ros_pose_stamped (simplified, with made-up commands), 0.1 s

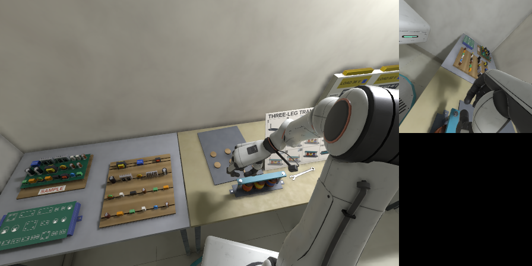R 463 82 141, -1 3 -100, -24 97 3, 5, tips 24 47 155, 26 86 156, 9 62 105, -14 57 94, -30 56 84. Base. Camera 19 174 859, 67 15 -73, 22 -98 0
pose: {position: {x: 0.4628, y: 0.0825, z: 0.1413}, orientation: {x: 0.118, y: -0.993, z: -0.014, w: 0.002}}
gripper: {position: 0.0052}
thumb: {thumb_x: 0.0242, thumb_y: 0.0472, thumb_z: 0.1551}
index: {index_x: 0.0255, index_y: 0.0857, index_z: 0.1565}
middle: {middle_x: 0.0088, middle_y: 0.0618, middle_z: 0.1051}
ring: {ring_x: -0.0137, ring_y: 0.0570, ring_z: 0.0937}
little: {little_x: -0.0305, little_y: 0.0556, little_z: 0.0843}
base: {forward: 0.0000, left: 0.0000, turn_left: 0.000}

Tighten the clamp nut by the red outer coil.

pose: {position: {x: 0.4628, y: 0.0825, z: 0.1406}, orientation: {x: 0.118, y: -0.993, z: -0.014, w: 0.002}}
gripper: {position: 0.0055}
thumb: {thumb_x: 0.0243, thumb_y: 0.0473, thumb_z: 0.1551}
index: {index_x: 0.0255, index_y: 0.0854, index_z: 0.1563}
middle: {middle_x: 0.0087, middle_y: 0.0624, middle_z: 0.1050}
little: {little_x: -0.0303, little_y: 0.0557, little_z: 0.0843}
base: {forward: 0.0001, left: -0.0001, turn_left: 0.000}
